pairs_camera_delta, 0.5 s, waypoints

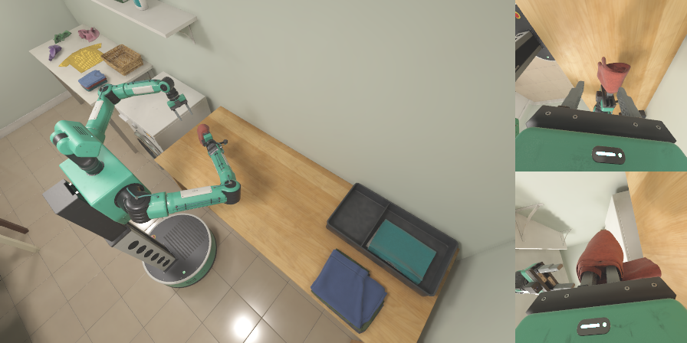R -345 -254 1588, -45 -65 61, 11 64 76, 17. L -447 -347 1520, 35 72 60, 86 -51 11, 64. Base. Camera 1415, -8 -53 -84

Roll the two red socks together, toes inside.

R: position x=+0 y=+0 z=+0 rotation rx=+0.0 ry=+0.0 rz=+0.0 grip=+1 | L: position x=-2 y=-6 z=+48 rotation rx=-16.2 ry=+4.1 rz=+1.8 grip=-4 | base forward=+0 left=+0 turn_left=+0.0
